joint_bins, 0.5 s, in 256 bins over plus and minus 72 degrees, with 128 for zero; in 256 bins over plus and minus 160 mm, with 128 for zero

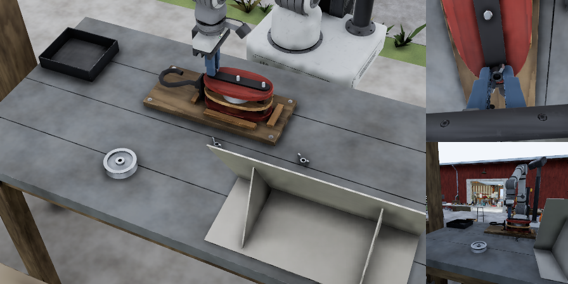R joints 5 5 120 0 55 -102, 452 -35 949, 0 0 -100, 99 12 0, 14. Torso joints 387. Base. Camera 1413 615 1932, -56 -39 -73, -53 84 -4

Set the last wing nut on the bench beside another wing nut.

128 127 128 128 128 53 16 128 128 128 128
